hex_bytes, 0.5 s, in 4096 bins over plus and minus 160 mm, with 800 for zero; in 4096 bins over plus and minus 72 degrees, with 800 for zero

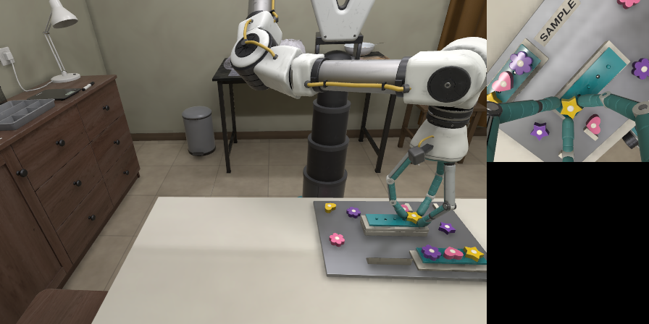R 322 418 455, 0 100 0, -13 0 99, 25, tips 0 -18 199, 19 10 199, -15 9 198. Camera 467, -3 52 86, 100 6 0

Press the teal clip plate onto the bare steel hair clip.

82C8117667FF7FE839D128007E78007F28077FF7DC80F807
